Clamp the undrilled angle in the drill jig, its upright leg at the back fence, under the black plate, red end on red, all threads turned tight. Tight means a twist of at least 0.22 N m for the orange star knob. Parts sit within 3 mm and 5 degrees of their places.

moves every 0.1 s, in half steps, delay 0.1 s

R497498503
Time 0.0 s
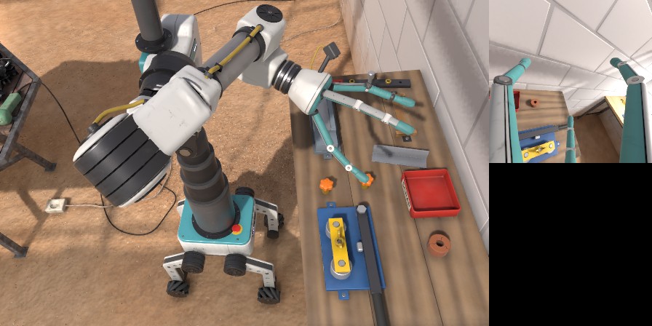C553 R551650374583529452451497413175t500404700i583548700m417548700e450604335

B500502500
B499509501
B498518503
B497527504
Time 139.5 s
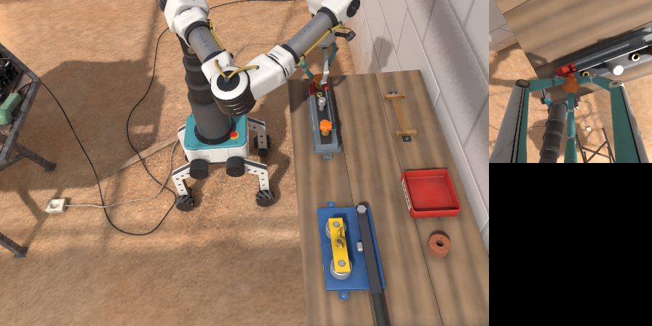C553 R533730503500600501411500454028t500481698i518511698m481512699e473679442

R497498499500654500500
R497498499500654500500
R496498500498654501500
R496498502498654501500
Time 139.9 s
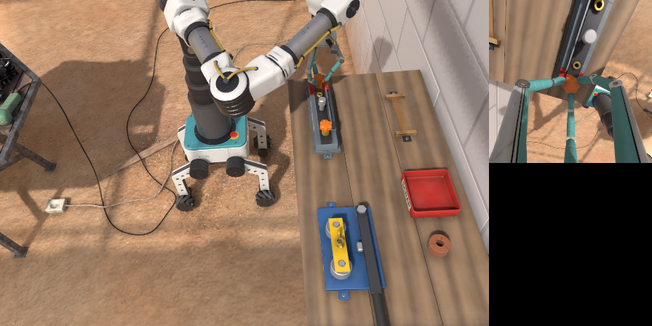C553 R533730503500600501408500539028t500482698i518511698m481512699e472679442

R496498502500654500500
R496498502500654500500e491494495
R496498502500654500500
R497498503500654500500
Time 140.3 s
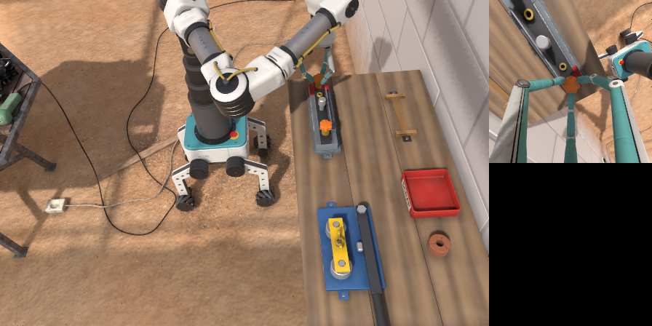C553 R533730503501600500461500592028t500482698i518511698m481512699e472680442

R497496503500648500500t499526491i454482477m547475474
R497494503500620500500
R497492503500586500500
R499492503500550500500
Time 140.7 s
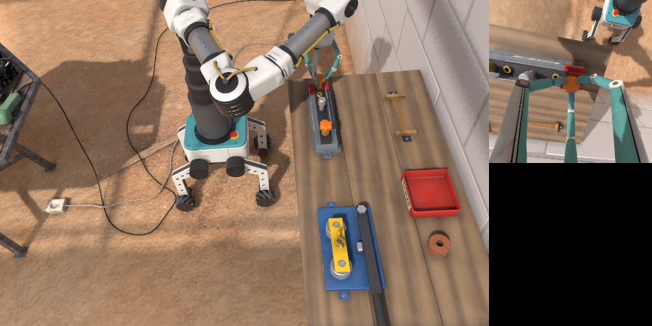C553 R532730503501600500541500591029t500481698i518511698m481512699e472680442

hold
hold
hold
hold
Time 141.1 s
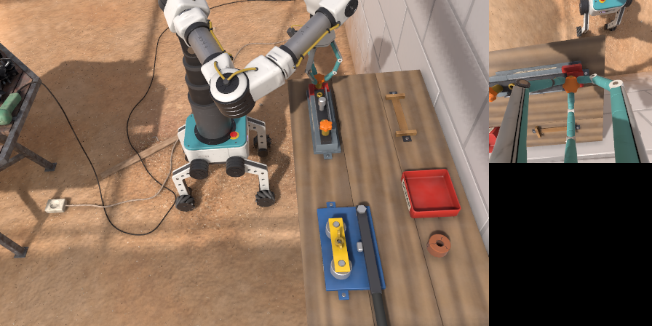C553 R532730503500600500560500580029t500481698i518511698m481512699e472680442

R499494503500494500500t499520494i465485484m536480483
R499494503500490500500t500507498i487495496m513493496
R499496503500484500500t500499500i501500500m500501500
R499498503500478500500t500499500i501501500m499501500
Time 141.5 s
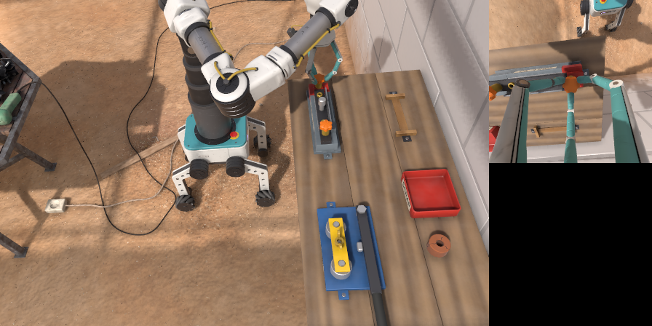C553 R532730503500600500557500582031t500480699i519512699m480513700e472680442

R499500503500462500500t500499500i501501500m499501500
R499500503500440500500t500499500i501501500m499501500
R499502503500410500500t500496500i503501500m497502500
R499502503500382500500m498502500
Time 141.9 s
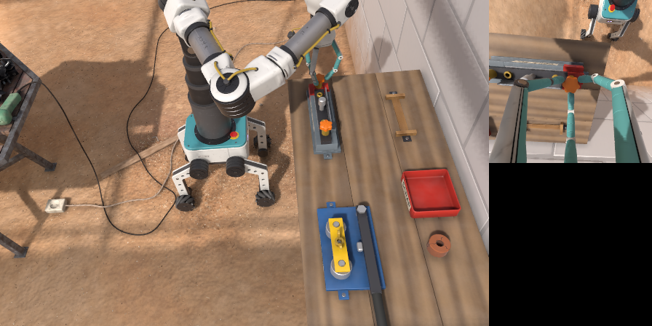C553 R533730503500600500530500595036t500477699i521513699m478514700e472680442

R497500503500364500500t500497500m498501500
R497498503499356498500t500498500m499500500
R497498503499352498500t500498500
R499498503499352498500m499499500
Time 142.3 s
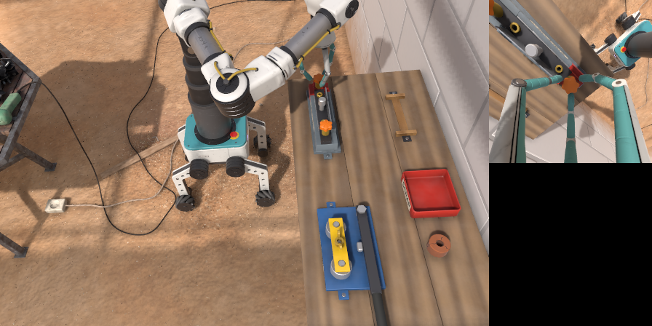C553 R532730503500600500463500593041t500474699i523514699m476515700e472680442

R499498503500352500500i501500501
R499498503500352500500
R497498503500352500500t500499501
R497498503499352498500
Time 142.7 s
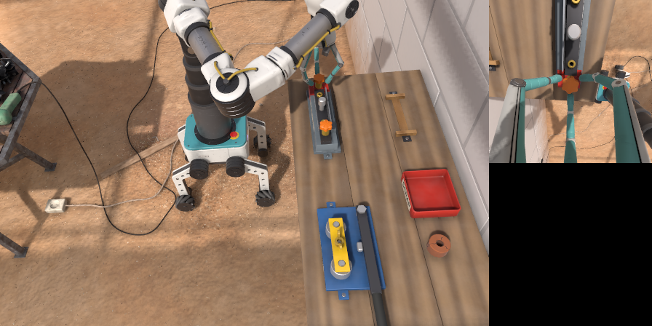C553 R533730503500600501403500524043t500473699i524514700m476514700e472680442

R499496503499352498500e494490496
R499496503499352498500
R499496503499352498500
R498498501499352498500
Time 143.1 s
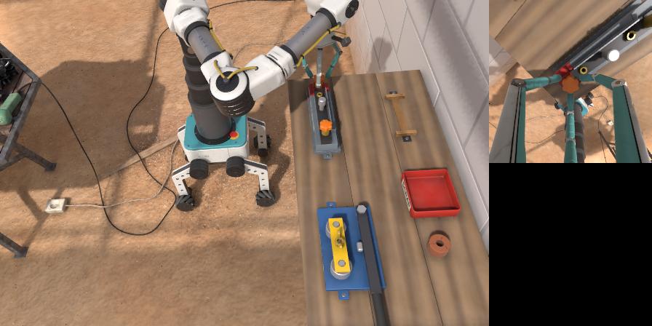C553 R533730503500600501418501443043t500472700i524514700m476514700e472679442

R498498501499352498500
R498498501498352501500
R497498503498352501500
R497498503498352501500
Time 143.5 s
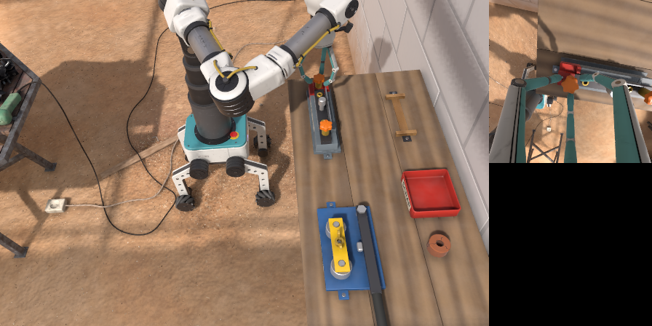C553 R533730503500600500477500403043t500472700i524514700m476514700e472678442

R499496503500354500500
R499496503500354500500
R499496503500352500500
R497498503500352500500
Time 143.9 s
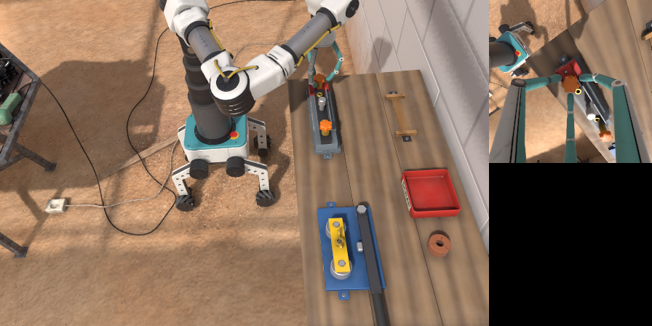C553 R533730503500600500565500424043t500472700i524514700m476514700e472678442

R496498502500352500500e490490493
R496498502500352500500
R498498501499352498500
R499496503499358498500t500504500i497498500m503498500
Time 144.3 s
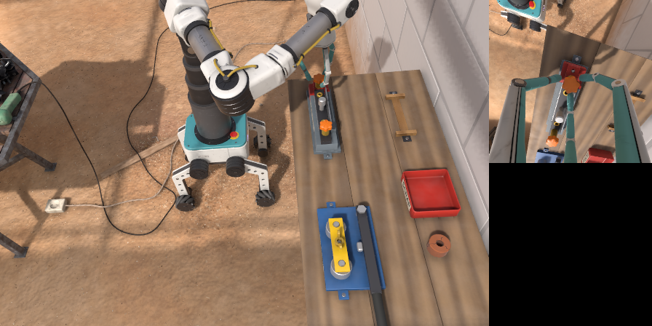C553 R532730503500600500599500488043t500472700i524514700m476514700e472677441

R499496503500392500500t500506500i495497500m505497500
R499498503500432500500t500506500i495497500
R499498503500474500500t500506500i495497500m505497500
R499498503500508500500t500507498i492495498m507496498
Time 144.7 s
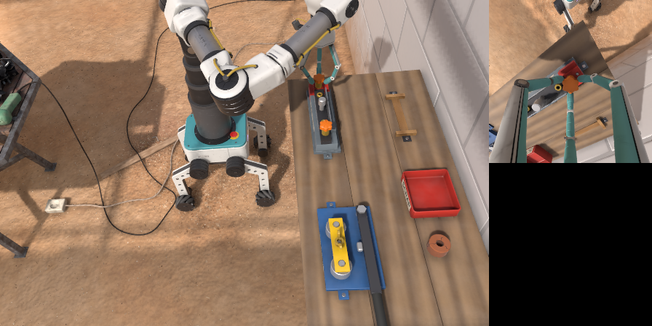C553 R533730503500600500589500546033t500477700i520512700m480511700e472677441

R499498503500558500500t500520493i476486490m524487491
R499498503500604500500t500531487i462478481m537479482
R499498503500636500500t500529488i463480482
R499496503500648500500t500528489m533478484
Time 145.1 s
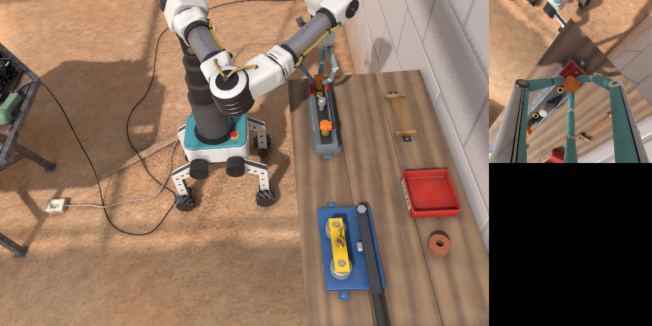C553 R533731503500600500600500501029t500480699i519510699m483512699e472678441

R499496503500652500500t500529489i461480481m535477482
R499496503500654500500t500532487i458478479m537475480
R499496503500656500500m538475480e494496496
R499496503500656500500
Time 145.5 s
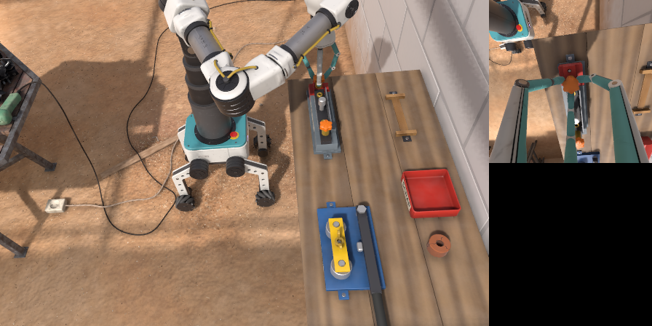C553 R533731503500600500566500425028t500480698i519510699m483511699e472678442

R498496501500656500500
R498496501500654500500
R498496501500654500500
R498496501500654500500
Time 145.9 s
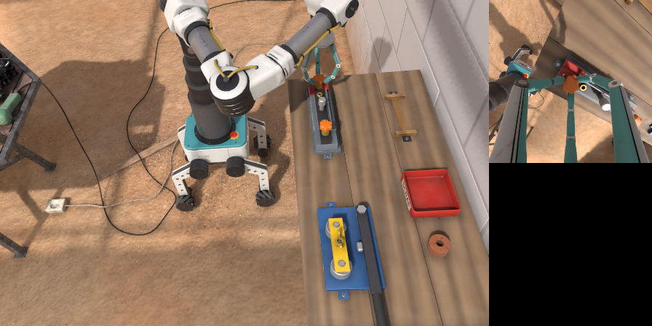C553 R533731503500600500484500401028t500480698i519510699m483511699e472678442

R498496501500656500500i458479478m538474479
R498496501502656499500
R498496501502656499500
R496496502500654500500t500533487i457478478m540474478
